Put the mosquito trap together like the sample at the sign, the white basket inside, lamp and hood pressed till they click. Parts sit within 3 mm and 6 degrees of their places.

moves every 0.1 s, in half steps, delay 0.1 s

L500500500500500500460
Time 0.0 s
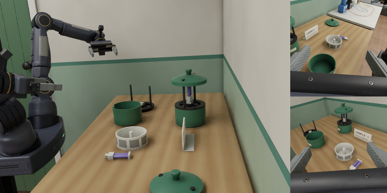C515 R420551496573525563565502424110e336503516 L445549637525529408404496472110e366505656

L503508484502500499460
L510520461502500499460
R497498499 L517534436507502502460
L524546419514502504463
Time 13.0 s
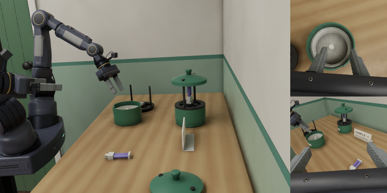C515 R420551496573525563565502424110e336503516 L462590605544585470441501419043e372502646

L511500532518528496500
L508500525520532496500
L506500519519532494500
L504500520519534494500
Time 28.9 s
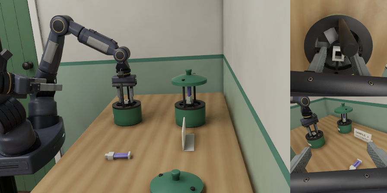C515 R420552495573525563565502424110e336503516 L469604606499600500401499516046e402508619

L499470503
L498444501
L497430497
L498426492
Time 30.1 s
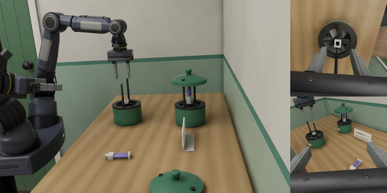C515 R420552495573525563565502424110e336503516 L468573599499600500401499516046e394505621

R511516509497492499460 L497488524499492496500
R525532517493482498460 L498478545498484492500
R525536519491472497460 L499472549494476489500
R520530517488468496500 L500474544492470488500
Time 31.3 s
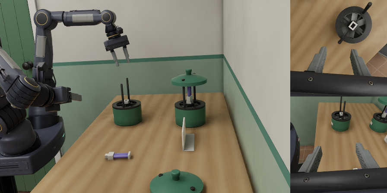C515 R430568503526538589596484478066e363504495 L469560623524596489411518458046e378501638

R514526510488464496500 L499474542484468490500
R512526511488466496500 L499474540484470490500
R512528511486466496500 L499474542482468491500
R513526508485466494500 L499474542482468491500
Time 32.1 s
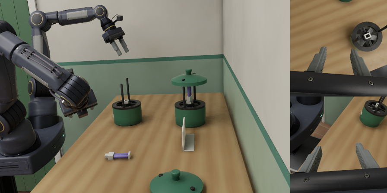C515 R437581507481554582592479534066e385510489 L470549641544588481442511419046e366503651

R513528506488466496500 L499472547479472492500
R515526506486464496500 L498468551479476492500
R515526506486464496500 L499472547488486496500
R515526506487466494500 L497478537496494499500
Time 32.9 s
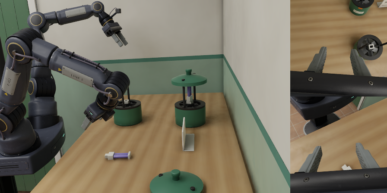C515 R445593509449569551559485580066e404518491 L470541655553582477461499408046e362504655

R515524501486466496500
R518526503487464494500
R520526502487464494500
R521528501488464496500
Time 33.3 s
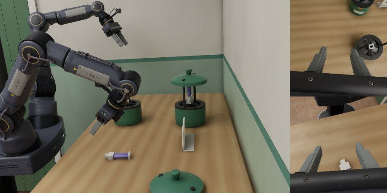C515 R449599509441575529535491593066e412521495 L470541655553582477461500408046e362504655

R527532504488466496500
R529536505488468496500
R530536507492478496500
R524530509
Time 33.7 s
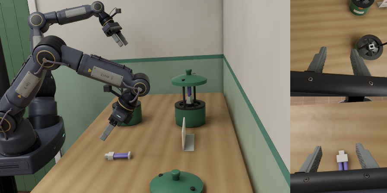C515 R455606510438578507511499599066e419526501 L470541655553582477461500408046e362504655

R513516506499498498500
hold
hold
R497500499
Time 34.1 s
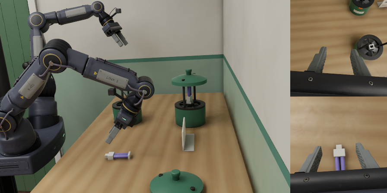C515 R458609511439579506509500600066e423529503 L470541655553582477461500408046e362504655

hold
hold
R497498499
hold
R497498499
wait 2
R497522499
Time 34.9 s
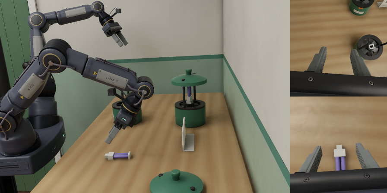C515 R458609511439579506509500600066e423529503 L470541655553582477461500408046e362504655

R496546499
R496554499
R497548499
R497540499
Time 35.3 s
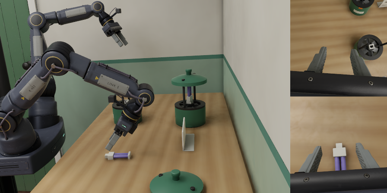C515 R457617511439579506509500600066e425532503 L470541655553582477461500408046e362504655

R496534501
R496530501500502500500
R497526499
R499516498
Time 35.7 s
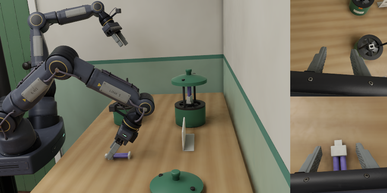C515 R457625511439579506509500600066e428535503 L470541655553582477461500408046e362504655

hold
R498498501
hold
hold
hold
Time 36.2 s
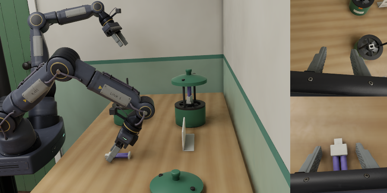C515 R457627511439579506510500600066e429536503 L470541655553582477461500408046e362504655

hold
hold
R498498501
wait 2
R500498500500500500460
R500498500500500500460
R498500501500500500460
hold
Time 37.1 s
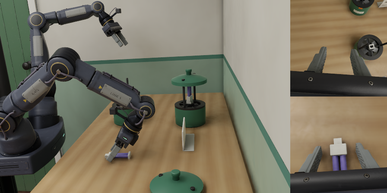C515 R457627511439579506510500600060e429536503 L470541655553582477461500408046e362504655

R497500499500500500460
R497498499500500500462
hold
hold
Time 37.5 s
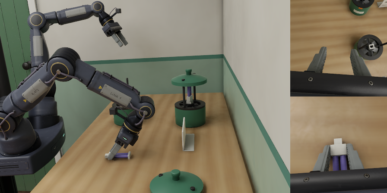C515 R457627511438579506510500600031e429536503 L470541655553582477461500408046e362504655

hold
hold
R500486500
R500462500
R498432501499500498500
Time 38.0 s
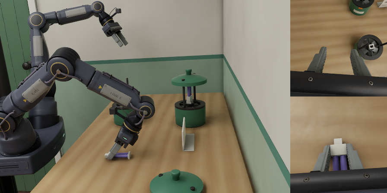C515 R457626511438579506510500600031e428536503 L470541655553582477461500408046e362504655

R497408499498500494500
R500394500499500490500
R502388499498500482500
R504390499496500476500
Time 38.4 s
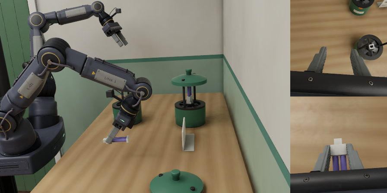C515 R457608511442581505510500600031e421526503 L470541655553582477461500408046e362504655

R504394499495500472500
R506392500496502470500
R504390501496502468500
R497406516496502468500
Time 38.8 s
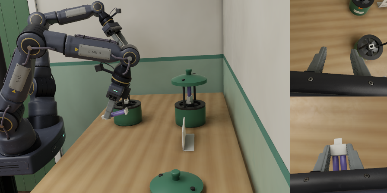C515 R459585511460592503510501599031e406514503 L470541655553582477461500408046e362504655

R484432547495500466500
R472464575495500466500
R462484590495502466500
R460496595496502468500
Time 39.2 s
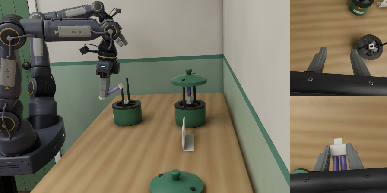C515 R456570520485599500511502599031e389506503 L470541655553582477461500408046e362504655

R463500600498500469500
R470500602498500469500
R479498604498502467500
R491496608497502465500
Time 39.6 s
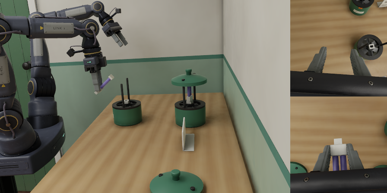C515 R449570541509600497513502599031e377503503 L470541655553582477461500408046e362504655

R506496608495502466500
R518498608495500466500
R530496604497500465500
R538494603497500465500
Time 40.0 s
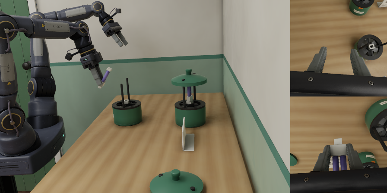C515 R450569565534594493514502599031e380502510 L470541655553582477461500408046e362504655

R545494599496502468500
R549498598496502468500
R551504597497500465500
R545520586496500463500
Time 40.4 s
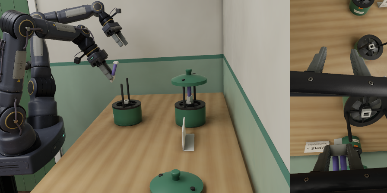C515 R459569588556582490516502599031e389503527 L470541655553582477461500408046e362504655

R541542573496502461500e523524589
R530560553496502468500
R518576530498500480500
R510572511499500490500 L497498497
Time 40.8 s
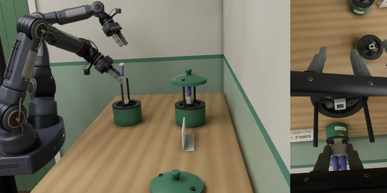C515 R468577605575565487517501599031e394508547 L470541655553582477461500408046e362504655

R504552499
R499528496
hold
hold
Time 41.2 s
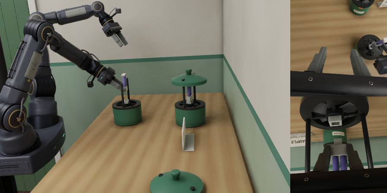C515 R469589607578562487517500599031e396511554 L470541655553582477461500408046e362504655

hold
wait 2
R498500494
hold
R497498497
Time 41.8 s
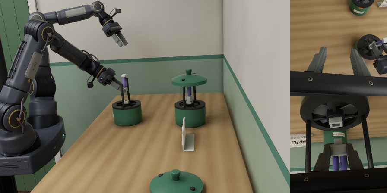C515 R469589606577562487517500599031e396511554 L470541655553582477461499408046e362504655

hold
hold
R499512498
R499526498
R499530496499500498500
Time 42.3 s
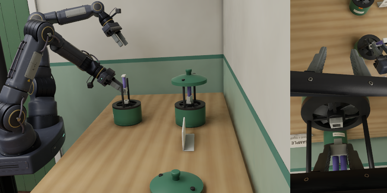C515 R469590606577562487517500599031e396512554 L470541655553582477461500408046e362504655

R499524496
R497514499
hold
hold
